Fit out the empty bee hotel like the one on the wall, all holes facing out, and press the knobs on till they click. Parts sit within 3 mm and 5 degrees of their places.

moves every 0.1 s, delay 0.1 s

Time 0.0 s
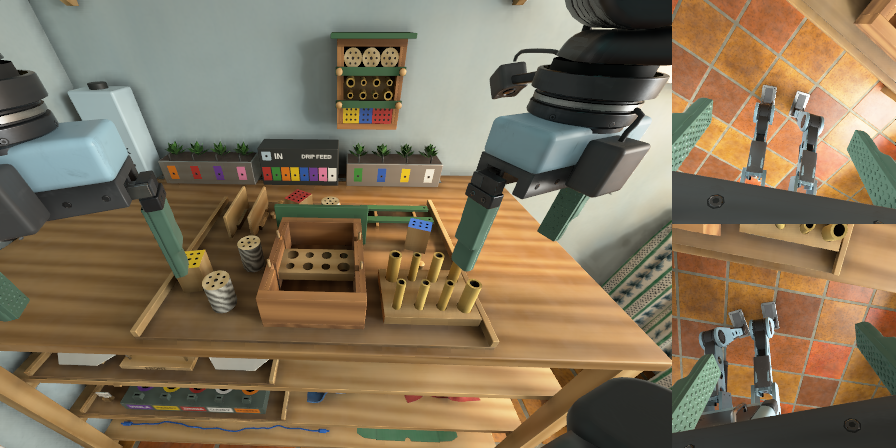C536 R545547303500600500593500537110e615490271 L450547289499600500593501537110e391507242 E478537

hold
B504501496
B513504486
B527507473
B540510460
B550512450
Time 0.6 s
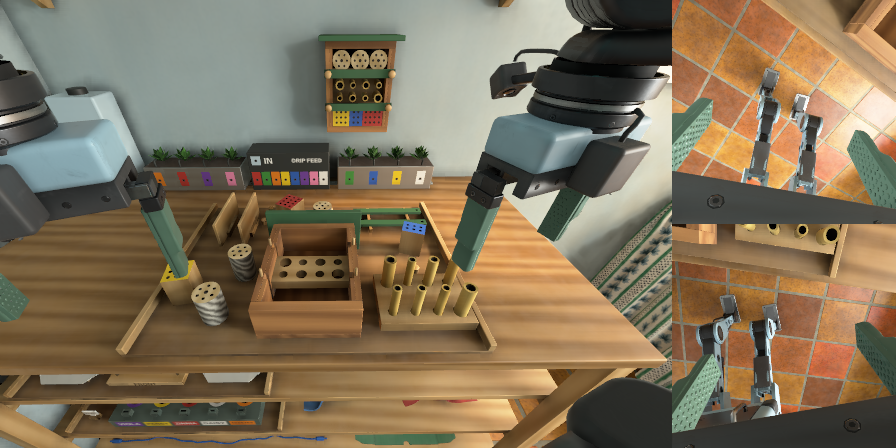C536 R545546303499600501593500537110e615490272 L450547289499600500593501537110e391507239 E478537

B556513443
B561513438
B561513438
B557513442
B550512449
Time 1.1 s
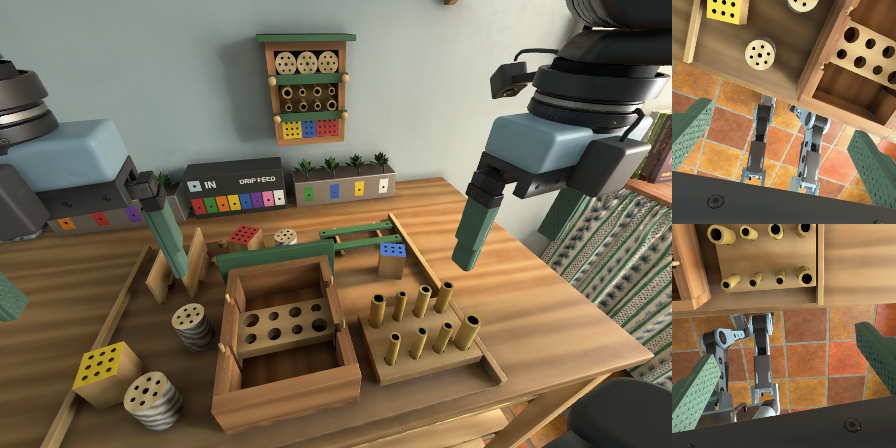C536 R545547303500600500593500537110e616489270 L450547289499600500593501537110e393507237 E478537

B541510457
B530507469
B516504483
hold
hold
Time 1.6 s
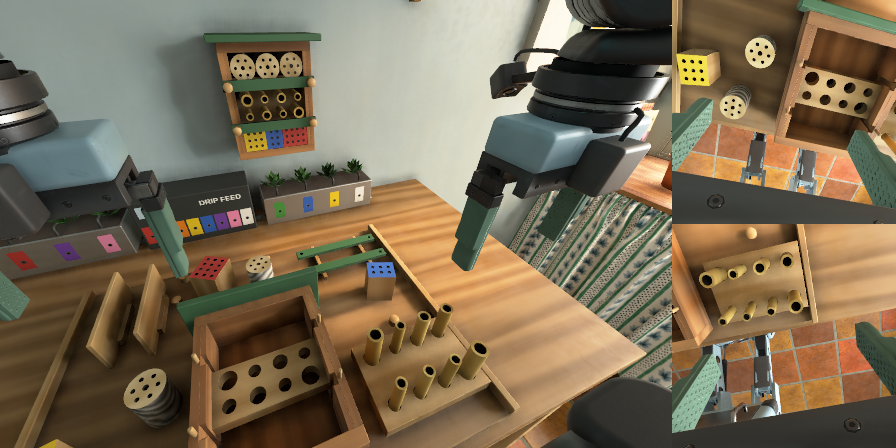C537 R545547303500600500593500537110e615489270 L450547289499600499593501537110e392507241 E478537

hold
hold
hold
hold
hold
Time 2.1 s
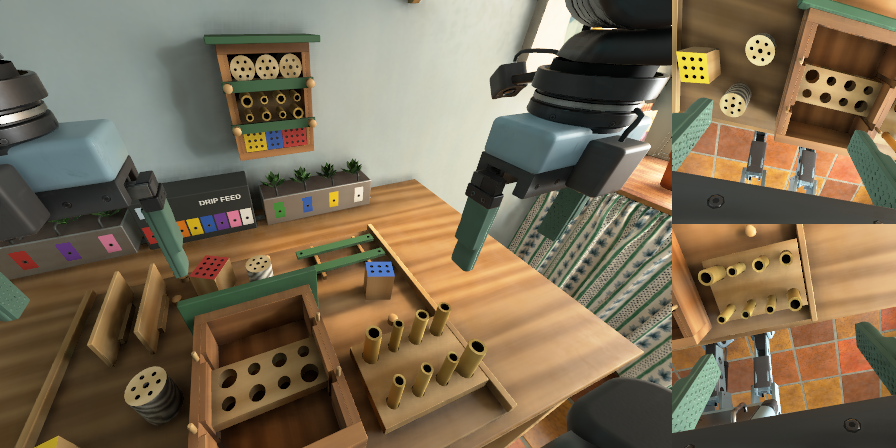C536 R545547303500600500593500537110e615489271 L450547289499600500593501537110e391507242 E478537

hold
hold
hold
hold
R502500501
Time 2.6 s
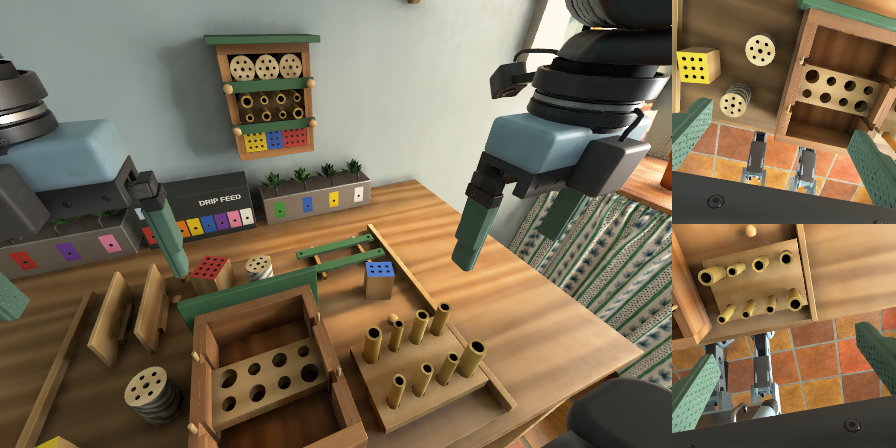C536 R545547303500600500593500537110e615489271 L450547289499600500593501537110e391507242 E478537

R504499502500502501500
R507498504501503501500
R510498506501504502500e509505493
R513498507501505502500e511506491
R516498508502505503500e514509491
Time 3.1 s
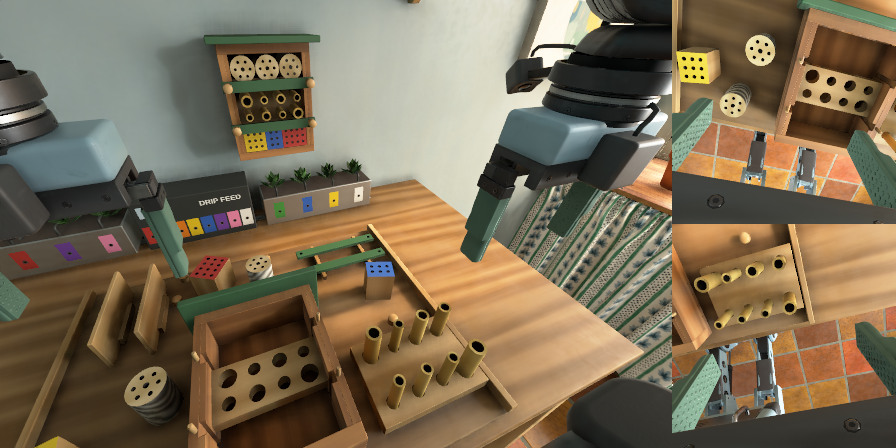C536 R548546305497600501595502532110e618491270 L450547289499600500593501537110e391507242 E478537

R519498510502506503500e516512491
R521499511501507504500e517515491
R523501510501508504500e518518491
R524503510501508505500e520520490
R524505510501508505500e519522491
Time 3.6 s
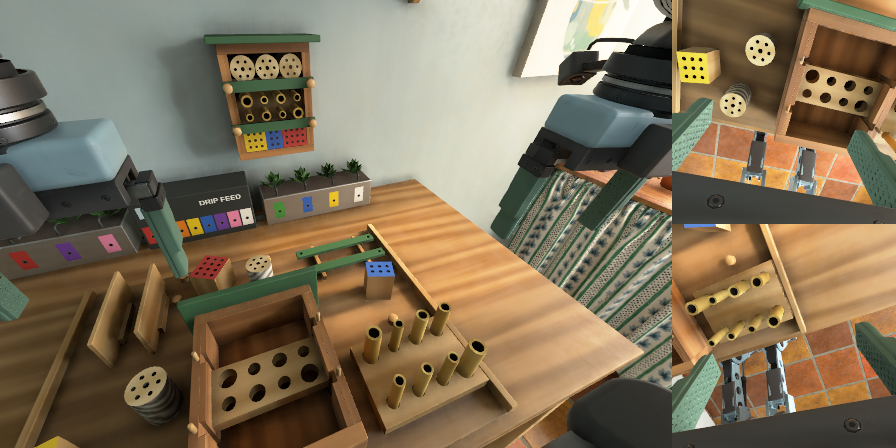C536 R560546310490599504598509520110e627499265 L450547289499600500593501537110e391507242 E478537

R524507510500507505500e519525493
R523510510499507506500e518529495
R521512510499506506500e517531497
R519515510499505506500e514532500
R515517509498504505500e512533503
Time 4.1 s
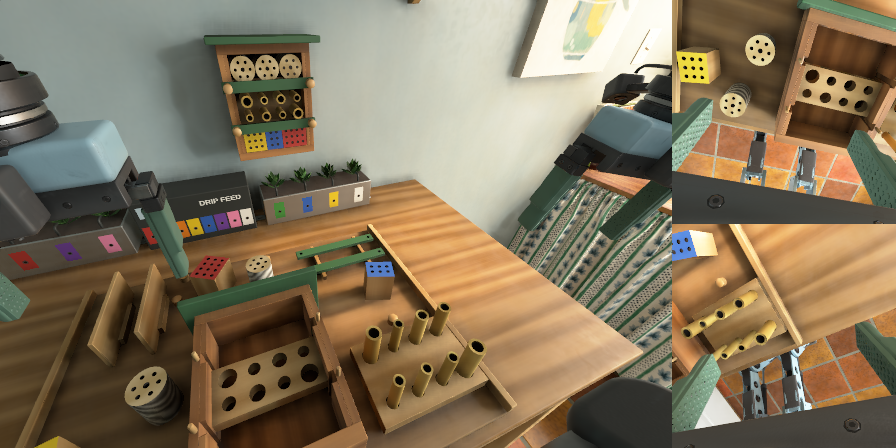C536 R572551316479598505598520507110e637514261 L450547289499600500593501537110e391507242 E478537

R511520509497503505500e509534507
R506522510497502505500e506534510
R502522510497500504500e503532513
R497523510497498503500e500534518
R492521510497497502500e497530521
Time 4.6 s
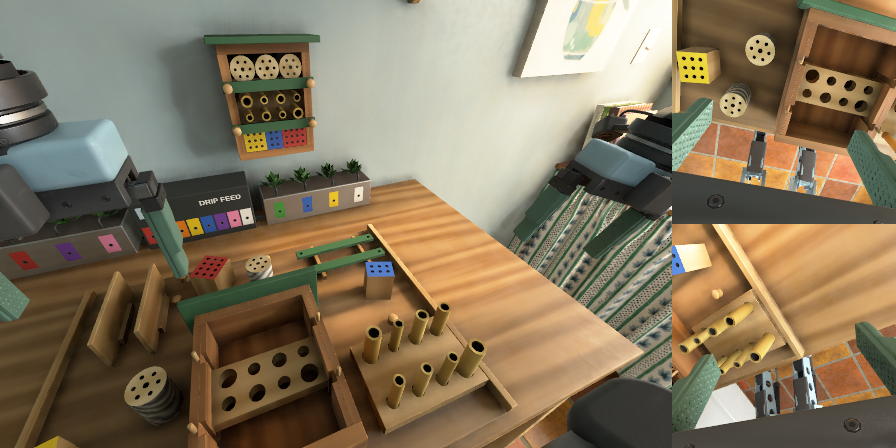C536 R576562321470596501596530503110e641532265 L450547289499600500593501537110e391507242 E478537

R488521510498496501500e494525523
R485519510498495500500
R482517510498495499500e488521527
R480515510499494498500e486515527 Le501498500
R479513510500493496500e485510527
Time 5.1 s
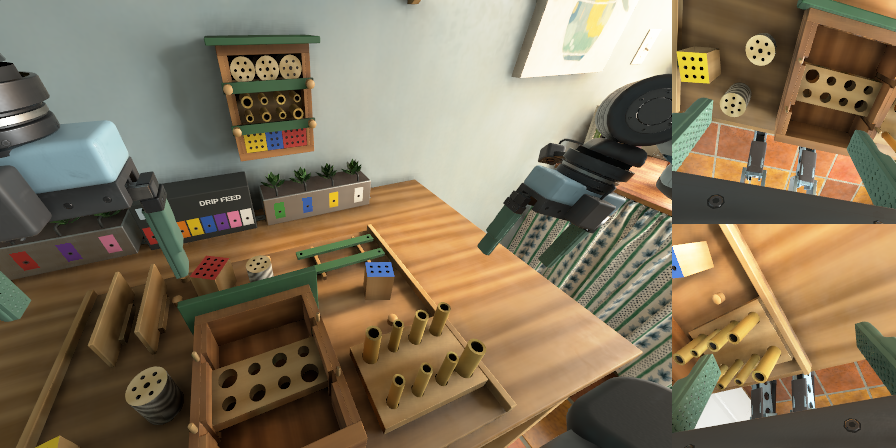C536 R568573327470595494595530509110e637546278 L450547289499600500593501537110e391507242 E478537

R478510510501493495500e483506528
R479508509502493495500e482502525
R482506508502493494500e482499523
R483504507502494493500e482496522
R484503507503494493500e484495519
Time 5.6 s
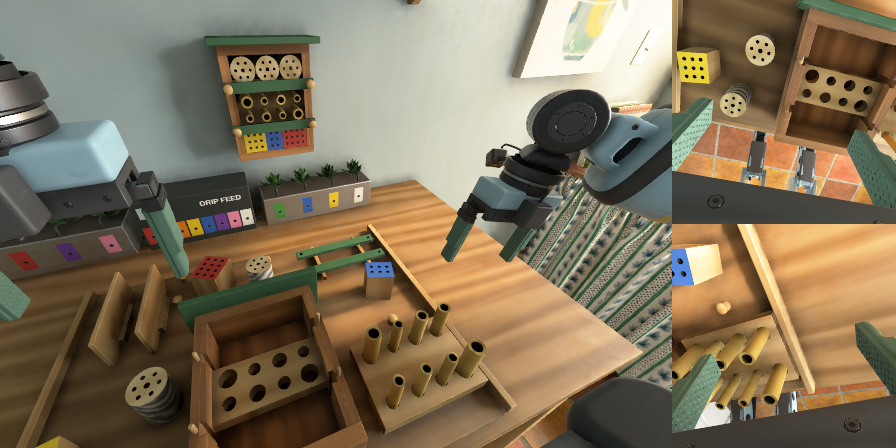C536 R558578332481598492595520523110e628549292 L450547289499600500593501537110e391507242 E478537

R486502507503495494500e485492516
R488500506503495494500e486491514
R490499505503496494500e486492513
R492499505503497494500e488494511
R494499505503497495500e489492509
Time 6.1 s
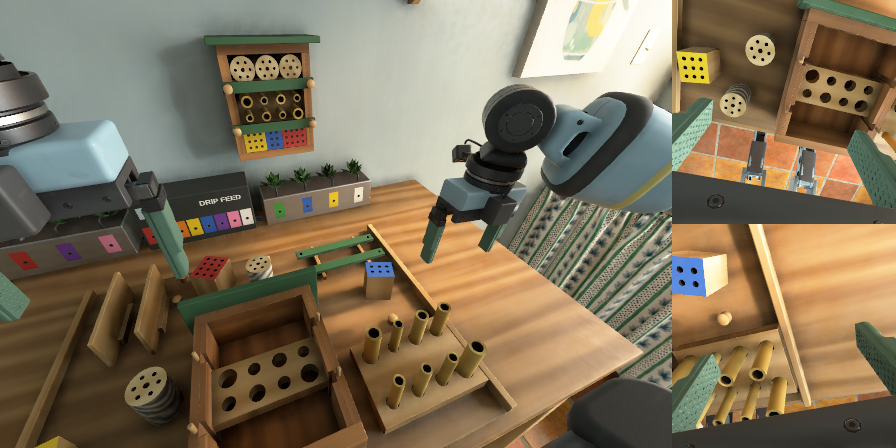C536 R551578335493600496595507532110e620544300 L450547289499600500593501537110e391507242 E478537

R495498504503497496500e492491506
R496498503502498497500
R497499501501499498500
R499501501
hold
